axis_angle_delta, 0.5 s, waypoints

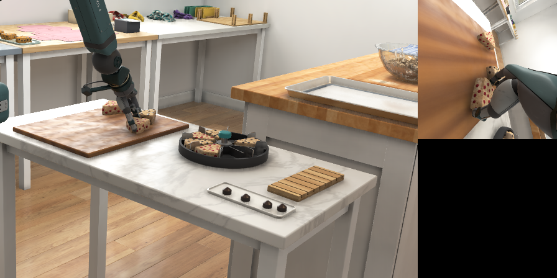R 672 -132 37, 11 -37 -92, 96 27 0, 43, tips 15 7 124, 15 85 125, 6 44 69. Base. Camera -882 -834 534, 91 28 -30, 32 -94 8

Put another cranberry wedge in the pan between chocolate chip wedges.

position: 0.2 -0.6 2.9; rotation: 0.62 0.13 -0.77 8.4; gripper: 2.6; thumb: 0.1 0.5 0.0; index: 0.1 -0.5 0.0; middle: 0.0 0.0 0.0
base: 0.0 0.0 0.0
